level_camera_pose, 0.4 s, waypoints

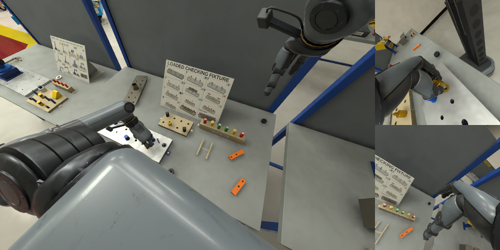R 243 241 314, 0 100 0, 55 0 83, 96, tips 17 -13 122, 29 106 123, 6 107 125, -18 107 121. L -223 657 311, 0 100 0, -81 0 58, 13, tips 16 -32 123, 25 -63 125, 6 -60 124, -14 -42 57. Base. Camera 728, 0 83 55, 100 0 0
R561560329500600500555500583096t500500500i500500500m500500500r500500500 L444664328500600500419500558013t500500500i500500500m500500500r500500500 B500500500

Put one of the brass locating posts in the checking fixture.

R561560328 L444667328500600500419500558000t502484495i499508498m500507497r500501501
